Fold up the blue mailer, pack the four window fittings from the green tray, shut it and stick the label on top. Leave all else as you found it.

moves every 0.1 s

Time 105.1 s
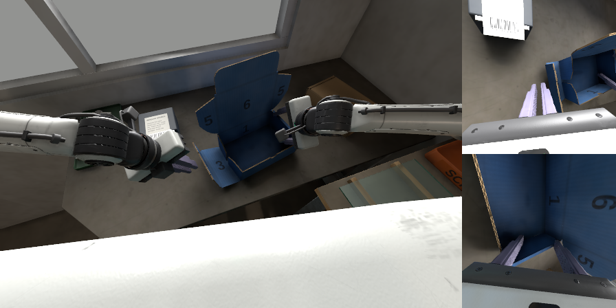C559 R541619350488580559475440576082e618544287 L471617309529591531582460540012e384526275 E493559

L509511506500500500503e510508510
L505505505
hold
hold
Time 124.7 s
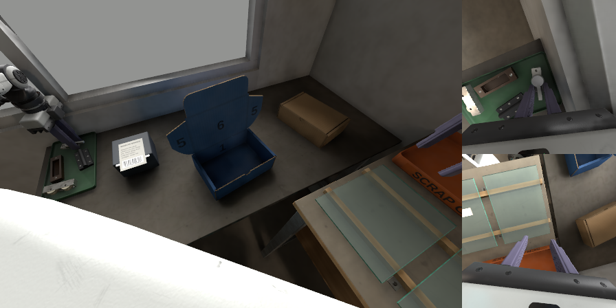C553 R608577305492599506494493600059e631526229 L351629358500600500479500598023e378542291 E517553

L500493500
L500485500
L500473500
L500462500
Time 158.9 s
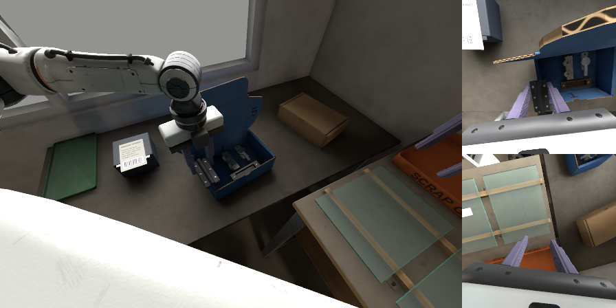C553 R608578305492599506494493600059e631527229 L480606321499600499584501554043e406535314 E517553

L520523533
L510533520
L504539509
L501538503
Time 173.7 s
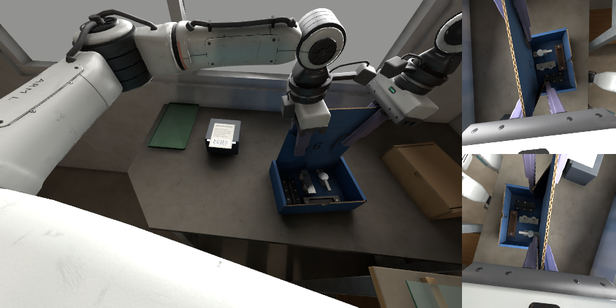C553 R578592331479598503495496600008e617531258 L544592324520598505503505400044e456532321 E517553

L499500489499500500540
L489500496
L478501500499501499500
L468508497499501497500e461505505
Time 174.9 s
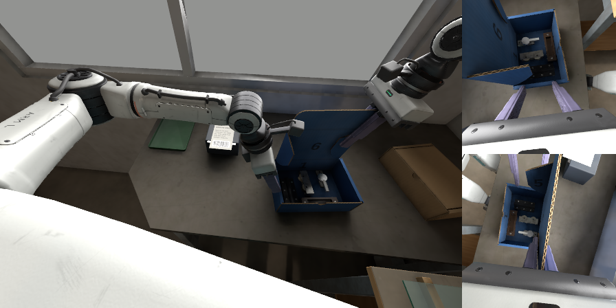C553 R578594331479598504497496600008e617532258 L532616315539592501502500400070e431550321 E517553

Le503499502
hold
hold
R500500498500500500522
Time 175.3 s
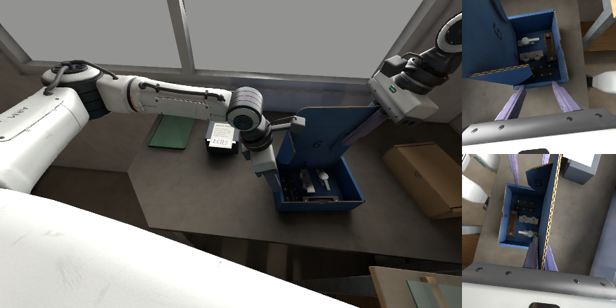C553 R578592331479598504497496600008e617531258 L532614315539592501502500400070e431548321 E517553

R501500494500501500540
R501500488500501500540
R501501484499500500540
R499501486498499501540
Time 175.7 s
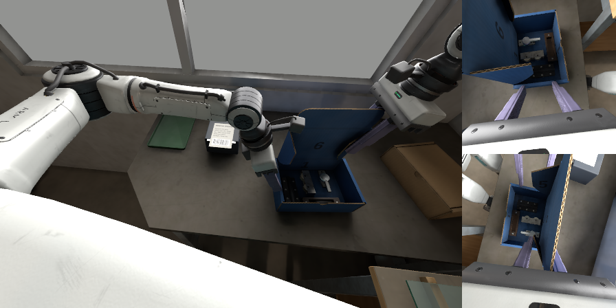C553 R578592326479598505498495600042e620531254 L532614315539592500501500400070e431548321 E517553

R500499492499500500540
R501492497499500499526
R501481499499500498500
R500464499500500496500
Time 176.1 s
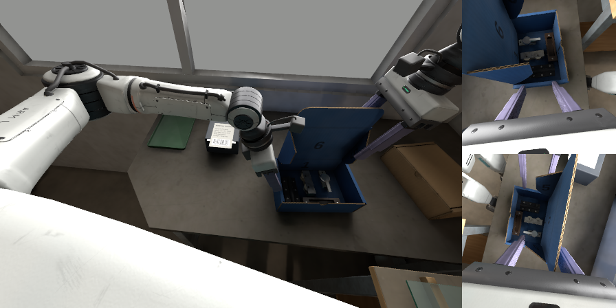C553 R578586324482598504498496600074e620530253 L532614315539592500502499400070e431548321 E517553

R500452500500500494500e492472506
R500446500500500493500
R498448502500499492495
R493459511502490492500
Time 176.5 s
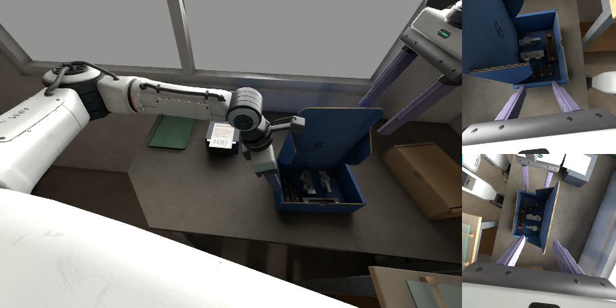C553 R577563325493600505495495600074e616518256 L533614315539592500502499400070e431548321 E517553

R487472521503479493488
R482486530505470493500
R479496534506466494494e473493524
R482501529504472495500e478496517
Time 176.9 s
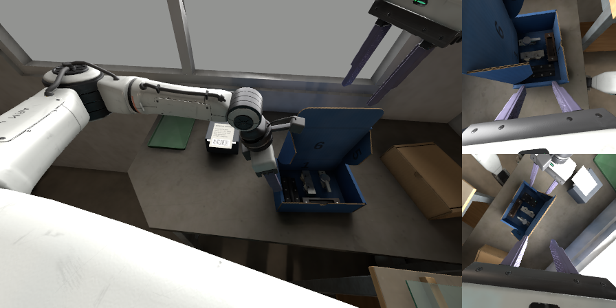C553 R569557338499600510451491587060e604513266 L533614315539592500502499400070e431548321 E517553

R488501519503481497500e486498510
R494501510502490499500
hold
hold
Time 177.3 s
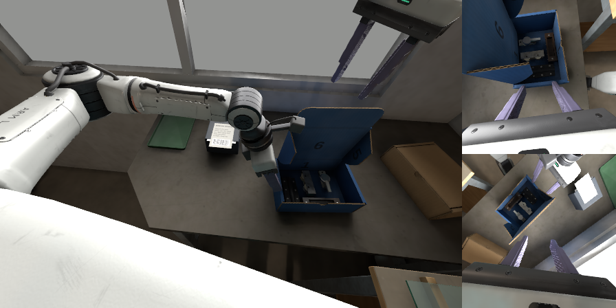C553 R567557341500599512440490580060e600512269 L533614315539592500502499400070e431548321 E517553

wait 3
R501501501
hold
R501501501
hold
hold
R503511487500502500500 L498509501
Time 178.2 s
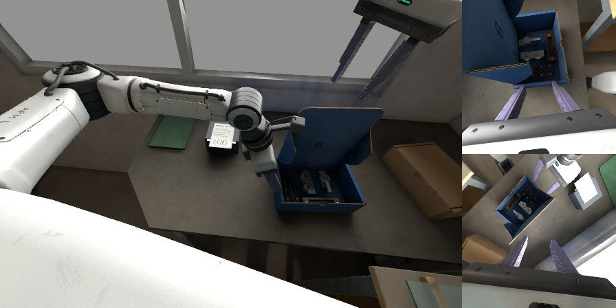C553 R567557341500599512441490580060e600512269 L533614315539592500502499400070e431548321 E517553

R505519474500504500500 L498510501
R505517472500503500500
R502513477500502500500
R503519481499505501500
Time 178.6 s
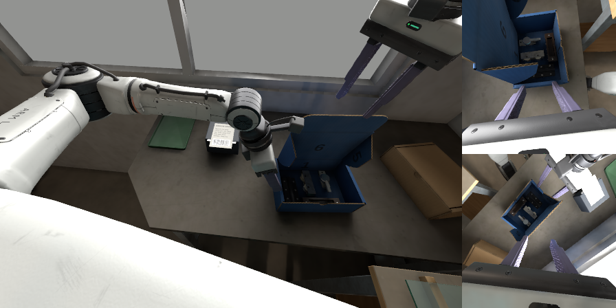C553 R568562330501599513444489582060e610515263 L533614315540592500502499400070e431548321 E517553

R504526484498511502506
R506533492497521503500
R507535500496530504500e505511498
R508529504494534503500e497507506
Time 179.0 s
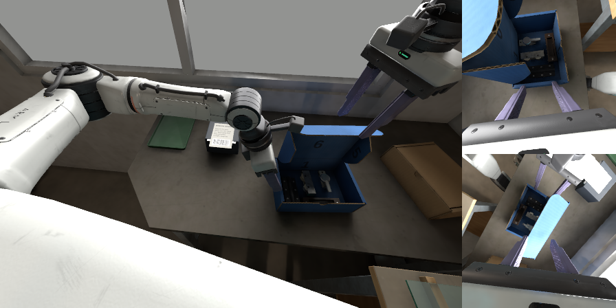C553 R570572325500600508471492595064e613519260 L532614315540592500502499400070e431548321 E517553

R508525506491532502491e491507512
R505523504489520501500
R502520499490507500481
R500517488494501500500
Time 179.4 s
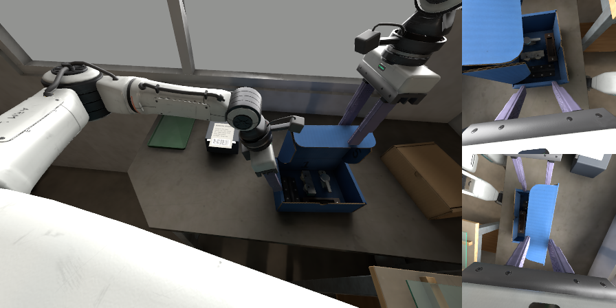C553 R572580325500600493502507600048e609522265 L533614315540592500502499400070e431548321 E517553

R500516479
R500517475503500500500
R500520476506500500500
R500523478507500500500
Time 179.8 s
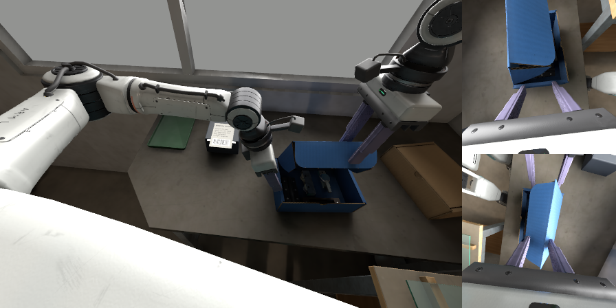C553 R572587315500600497502503600048e617525258 L533614315540592500502499400070e431548321 E517553

R500526480508500500500
R500527484508500500500e516509477
R500527487508500500500e514508478
R500525491507500500500
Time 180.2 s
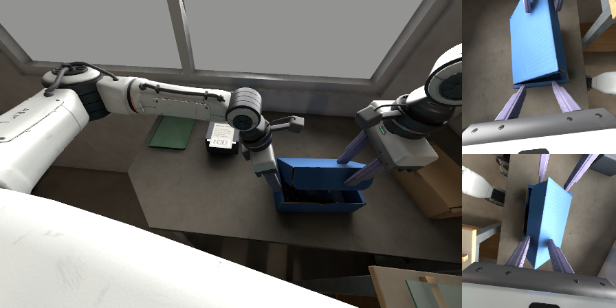C553 R572597307501600510501490599049e624529247 L533614315540592500502499400070e431548321 E517553

R500523493506500501500
R500521495505500501500
R500520496504500500505
R500517496
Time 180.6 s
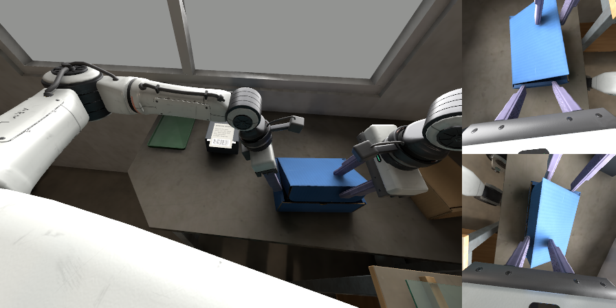C553 R572604303501598519501481598049e627533241 L533614315540592500502499400070e431548321 E517553

R500515495500500500515
R500514490496500501500
R500513485492500501518
R501512487491500500500
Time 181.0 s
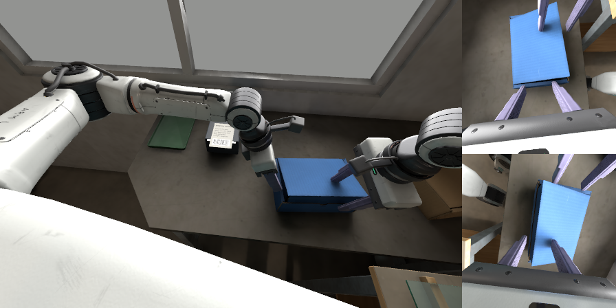C553 R571610299500599515502485599066e628535240 L533614315540592500502499400070e431548321 E517553

R501512489492500500500
R500513493494500500500
R501513498496500500500
R501508501
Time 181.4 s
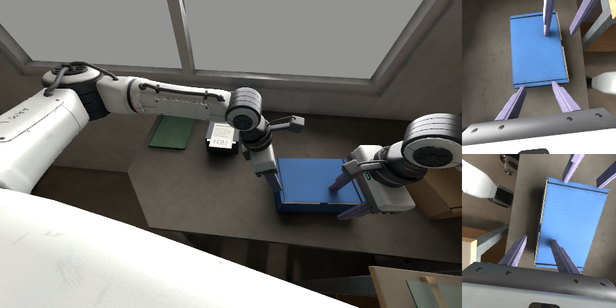C553 R572615296500600506502494600065e627537242 L533614315540592500502499400070e431548321 E517553

R501504501
hold
hold
R501499501 L498500501
R501494501 L497489501
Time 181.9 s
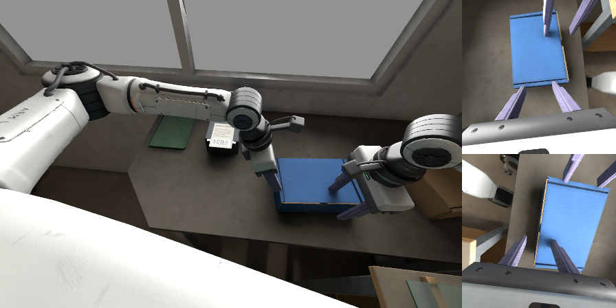C553 R572615295500600506501494600066e627537242 L532614315539592500502499400070e431548321 E517553

R501485501 L492473506503500503500
R501477501500500500494 L481463512506501505495
R504478505500500502500 L465468522511502509500
R508482509499500504485e503490493 L452477529516503512491
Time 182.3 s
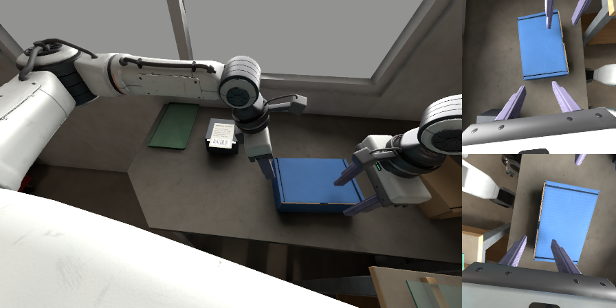C553 R572606296499600505502495600063e627534241 L523601320532595508500509400070e427539321 E517553

R513485512499500506500 L445483534518504514500e474474495
R515487515499500507492e503498494 L444485535518504514496e473477492
R516489516499500507500 L447488534518503514500
R517490515499500507491 L453493531516503513500
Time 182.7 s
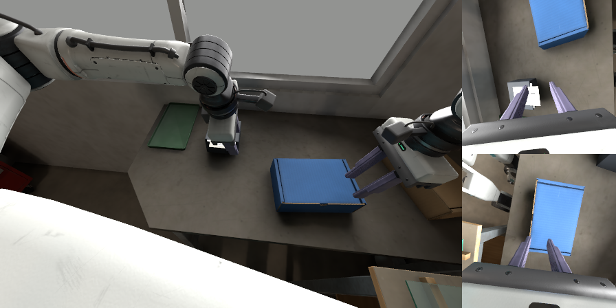C553 R579601302489599503502497600043e628532238 L499594335514593533490534407057e415530318 E517553

R517487516499500507500 L468502526510502509500
R516489516499500507491 L482516518504500504500
R516490516499500507500 L494524514
R515490514499500507497 L500526511
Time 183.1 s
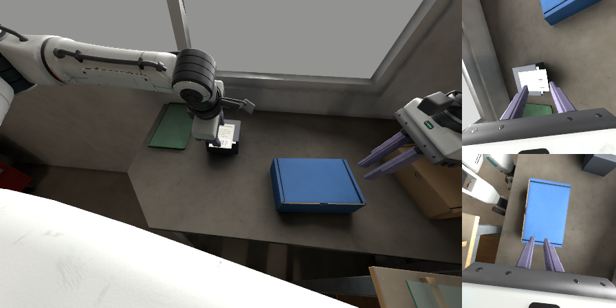C553 R586595309478597502502499600025e628532238 L490599344507591541486542410057e410532316 E517553

R512492510499500505500 L502521508
R507495507500500503500 L501514505
R503498504 L500507502
L500502501
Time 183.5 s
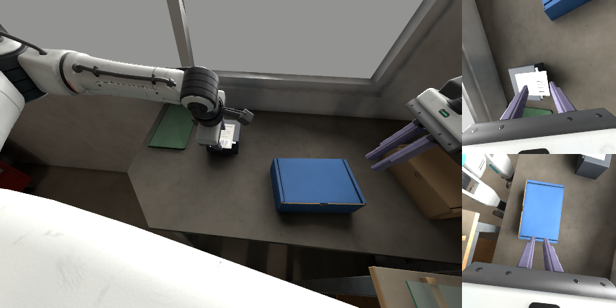C553 R589593313472596501502500600022e627533240 L490606346507591541486542410057e411535317 E517553

hold
hold
L501511504500499500500
L502520508500497500500e509506503
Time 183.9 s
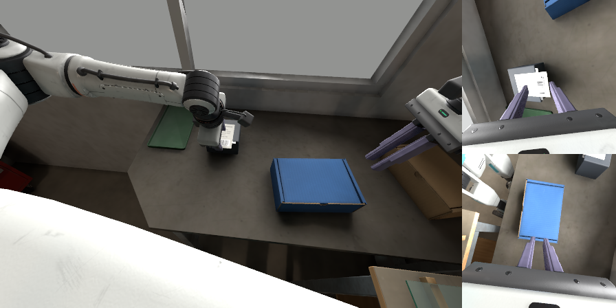C553 R589593313472596501502500600022e627533240 L491609348506591541487542410057e412536317 E517553

L502520508
L502512506
L500502503
L500493501
